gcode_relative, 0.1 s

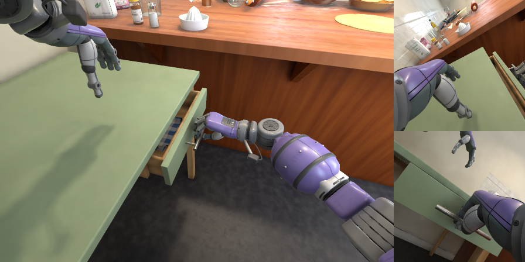R 606 46 717, 18 67 -72, 19 69 70, 0, tips 13 39 123, 21 45 123, 4 48 122, -12 50 120. L 550 246 947, 9 0 -100, -99 -5 -9, 85, tips 15 3 124, 22 -96 126, 4 -97 125, -13 -97 122. Base. Head 6 46. Camera 208 7 1149, 69 7 -72, 10 -100 0

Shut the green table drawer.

T1 G91 G1 X0.6 Y3.6 Z0.5
